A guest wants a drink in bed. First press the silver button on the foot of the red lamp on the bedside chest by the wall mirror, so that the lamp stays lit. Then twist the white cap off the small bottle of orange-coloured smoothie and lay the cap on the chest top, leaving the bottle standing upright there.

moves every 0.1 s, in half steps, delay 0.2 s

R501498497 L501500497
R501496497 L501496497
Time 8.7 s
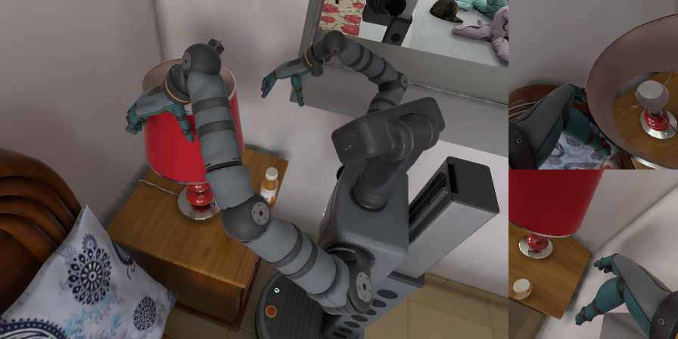C549 R535645449500600500405500531096t515488623i521606624m504606625r487607622l472604602e616629450 L462618378500600500595500469096t515512623i521394624m504394625r487393622l472396602e507606317

R501486497e498486501 L503486497e499488503
R503472497e499472503 L503472497e498472501
R503460497e498462501 L501460496e499462503
R501452497e497452499 L501452496e504456507
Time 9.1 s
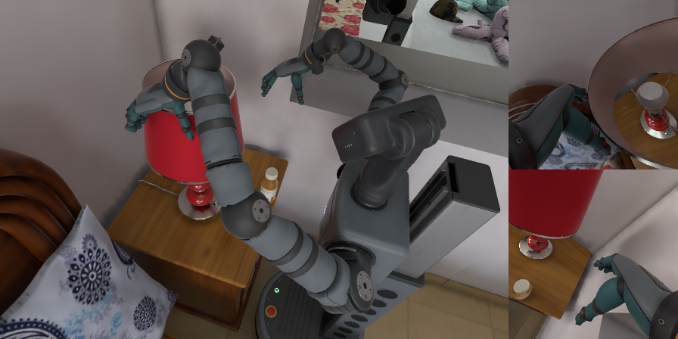C549 R534643449500600500405500531096t515488623i521606624m504606625r487607622l472604602e616627450 L462616378500600500595500469096t515512623i521394624m504394625r487393622l472396602e507605318

R501446497e497448497 L503446497e506454513
R501452497e497454499 L504452499e503458510
R501458497e498460501 L501460497e499460503
R501458497e498458501 L501460496e499460503
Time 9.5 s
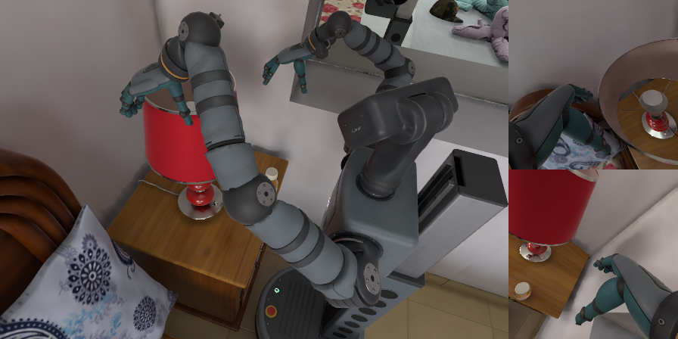C549 R535632449500600500405500531096t515488623i521606624m504606625r487607622l472604602e616617449 L462605378500600500595500469096t515512623i521394624m504394625r487393622l472396602e508595318

R501458497e498458501 L501460496e499460503
R501458497e498458501 L501458497e501460504
R501458497e498460501 L501458497e501460504
R501458497e498460501 L503460497e499462503
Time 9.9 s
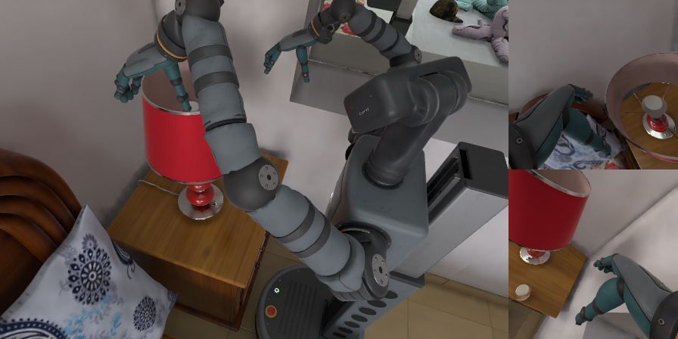C549 R535623449500600500405500531096t515488623i521606624m504606625r487607622l472604602e616608449 L462596378500600500595500469096t515512623i521394624m504394625r487393622l472396602e508586318

R501458497e498460501 L503460497e499462503
R501460497e499462503 L501462496e499462503
R503468497e499468504 L501468496e495464497
R503482497e499480504 L503482497e494476496
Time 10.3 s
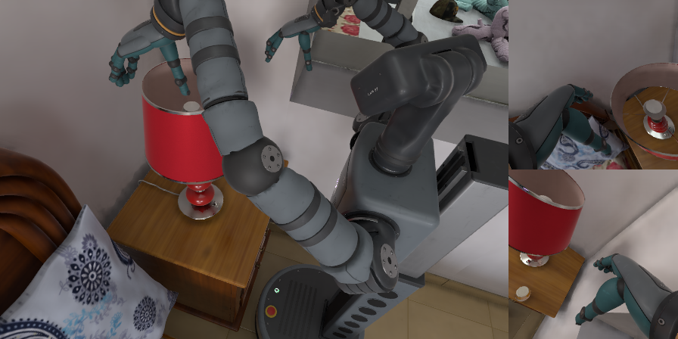C549 R534614449500600500405500531096t515488623i521606624m504606625r487607622l472604602e616598449 L462587378500600500595500469096t515512623i521394624m504394625r487393622l472396602e508577318

L503494497
hold
hold
hold
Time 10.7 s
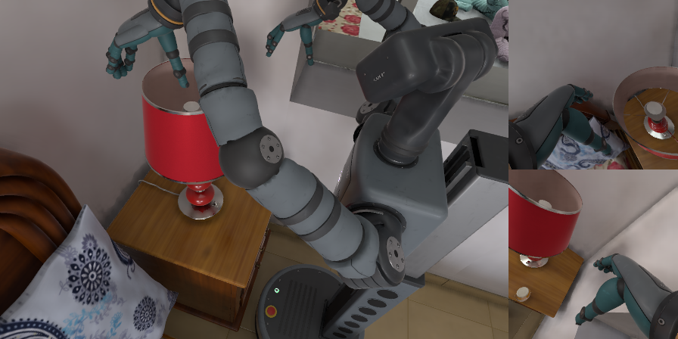C549 R535611449500600500405500531096t515488623i521606624m504606625r487607622l472604602e616594450 L462584378500600500595500469096t515512623i521394624m504394625r487393622l472396602e507571317

hold
Lt499508497i501492497m500510501r500507501l500508504
Lt498516493m500515501r499515503l498511506
Li501493497m499515501r497515503l496513506
Li501493496m499515499r496515501l497513505
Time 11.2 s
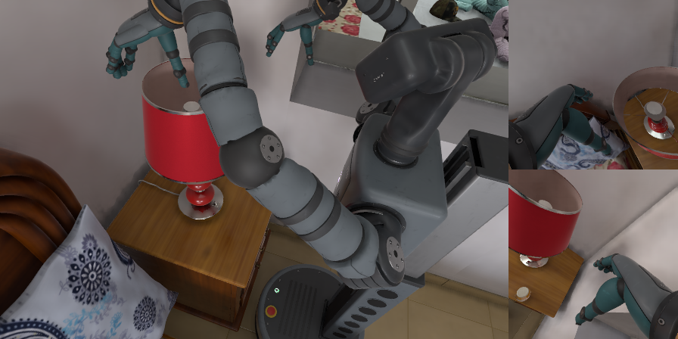C549 R535610449500600500405500531096t515488623i521606624m504606625r487607622l472604602e616594450 L462583378500600500595500469096t515513623i521393624m504396626r487395622l472397603e507571317

Li501493497m500515499r498515500l498514504
Li501493497m501514498r500515500l499514503
Li500493497m501514497r501515499l500514502
Lt500504498m501514496r502514498l502513501
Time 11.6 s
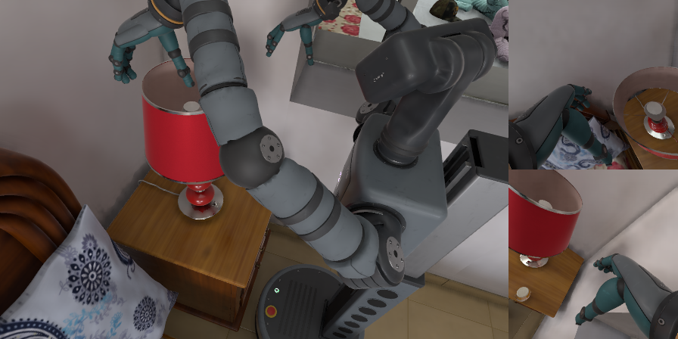C549 R535610449500600500405500531096t515488623i521606624m504606625r487607622l472604602e616594450 L462583378500600500595500469096t514524618i522385620m503416626r484415624l468415610e507571317

Li500498499m501513495r502514497l503513500
Lm500513495r502514496l504512499
Lm500512494r502513495l505512498
Lm500512493r502513494l505512497
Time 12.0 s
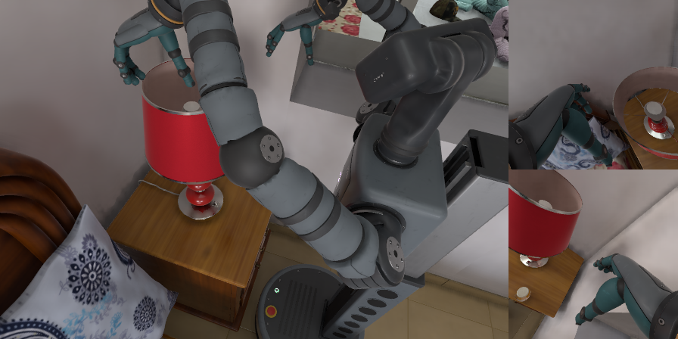C549 R535610449500600500405500531096t515488623i521606624m504606625r487607622l472604602e616594450 L462583378500600500595500469096t514524618i523379617m505434621r486433622l469432612e507571317

Lm500511493r502512494l505511497
Lm500511492r502512493l504511496
L503498495m501510491r501511492l504511495
L504498492m500509491r501511492l504511495
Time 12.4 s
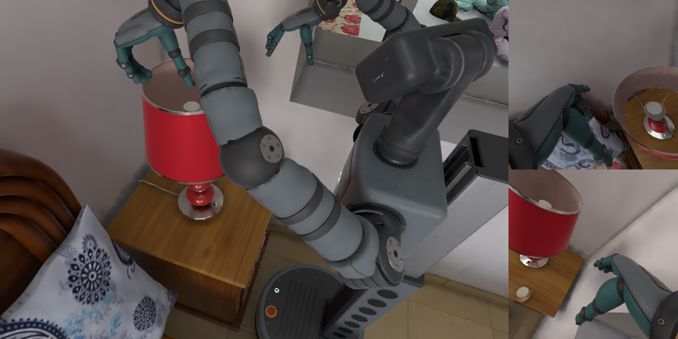C549 R535610449500600500405500531096t515488623i521606624m504606625r487607622l472604602e616594450 L462583378500600500595500469096t514525618i523378617m505449613r488450616l475447609e507571317

Lm500508490r501510491l504510494
Lm500508490r500509491l504509494
Lm500507490r502509490l503506495
Lm500506490r501508490l503504496
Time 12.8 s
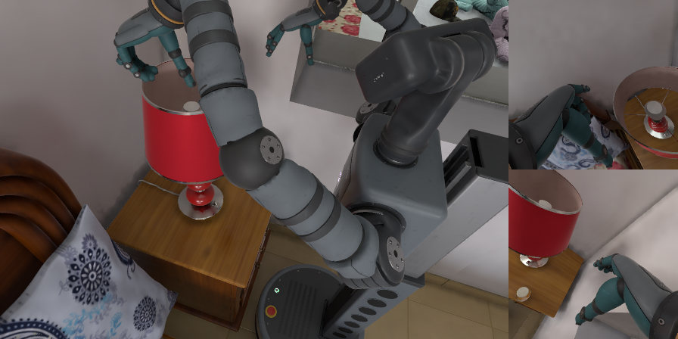C549 R535610449500600500405500531096t515488623i521606624m504606625r487607622l472604602e616594450 L462583377500600500595500469090t514525617i523379617m505461602r490464606l480461603e507571317

L500508494m500505490r502507490l503502497
L496524489502500499500m500504490r501506490l503501497
L493544477506500498500m500502492r501504492l503500497
L493564465507500496500m500500494r500502493l503500497
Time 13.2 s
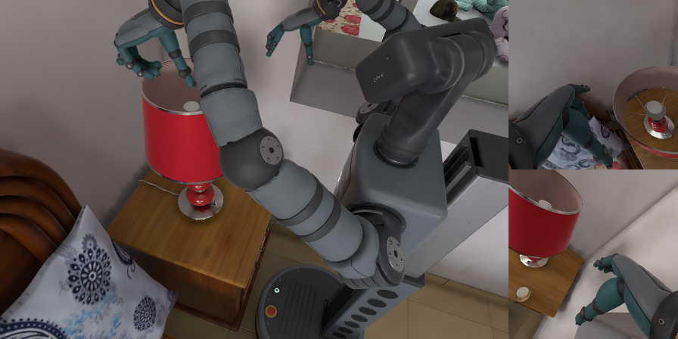C549 R535610449500600500405500531096t515488623i521606624m504606625r487607622l472604602e616594450 L462584377500600500595500469087t514526617i523379617m505470589r491474594l481468597e506572316

R501498496 L495582458507500496500m500499495r500500495l503501497
L498590456509500495500m500499496r500500495l503501496
L504594461510500492500m500498496r500500495l503501496e480552426
L508596466510500492500m500498496r500500495
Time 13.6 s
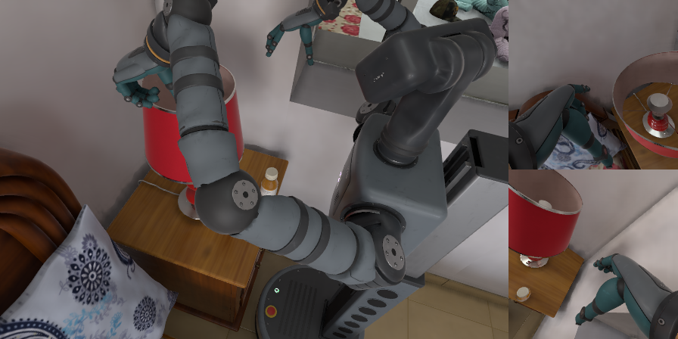C549 R534610449500600500405500531096t515488623i521606624m504606625r487607622l472604602e616594450 L460598371502600504595499469086t514526617i523379617m505471579r492477585l482470593e499580303

L512598471511502494500m500498496r500499496l503501496
L515598474511502494500m500498496r499499496l503501496
L519598479510500492500m500498496r499499496l503500496
L520600485511500494500m500498497r499499496l503500496
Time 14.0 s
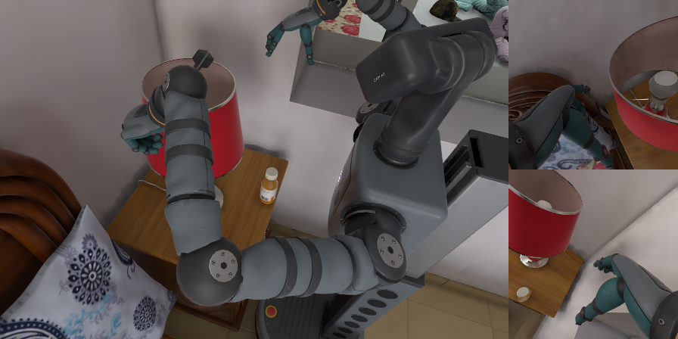C549 R534610449500600500405500531096t515488623i521606624m504606625r487607622l472604602e616594450 L462619364507599512595497469087t514526617i523379617m505469574r492476579l482472589e496592287

L524598488511500494500m500497497r500498496l503500496e505548465
L529598493511502494500m500497497r500498496l502500496e507544470
L530598496511502496500m500497497r500498497l502500496e508546472
L532596500511500496500m500497497r499498497l502500496
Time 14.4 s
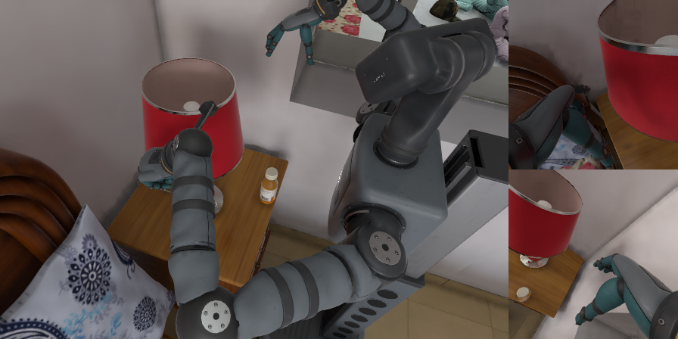C549 R534610449500600500405500531096t515488623i521606624m504606625r487607622l472604602e616594450 L466642361511597520595496468089t514526617i523379617m505466570r492475574l482473584e496605277

L535594505509500495500m500497497r499498497l502500496
L537594511510502497500m500497497r499498497l502500496
L539592517508502499500r500498497l502500496
L542590520508502498500r500498497l502500496
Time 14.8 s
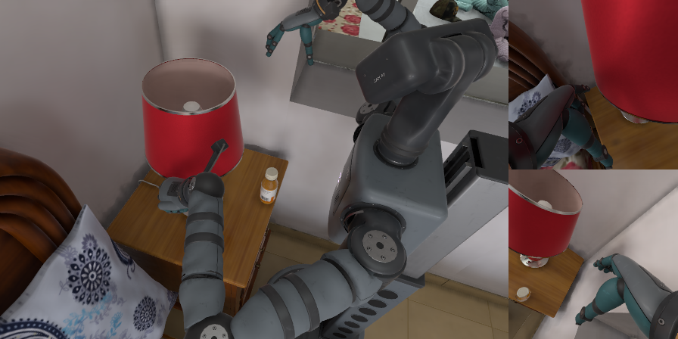C549 R534610449500600500405500531096t515488623i521606624m504606625r487607622l472604602e616594450 L473663362515595528594495467091t514526617i523379617m505462566r491472569l482473580e498615273

L543588524508502498500r500497497l502500496
L543588528508502499500r499497497l502499496e500556525
L545584534506502500500r499497497l502499496
L546580540504502501500r499497497l502499496
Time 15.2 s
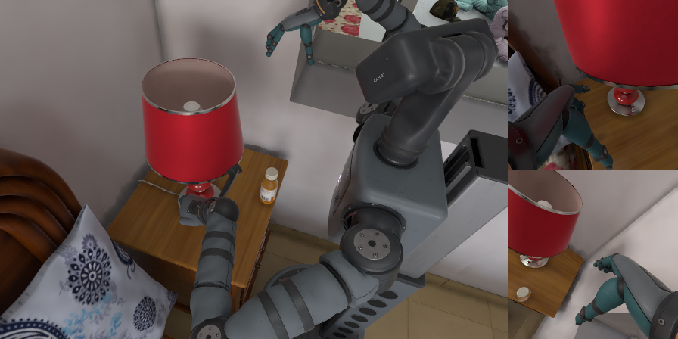C549 R534610449500600500405500531096t515488623i521606624m504606625r487607622l472604602e616594450 L482684367517593533594495465092t514527617i523379617m505460564r491469565l482473575e498628275

L546576546504502501500r499497497l501499496
L546570550505502503500r499497498l501499496
L543562553r500497498l501499496e513556559
L538552553503500501500r500498499l501499496e511544560
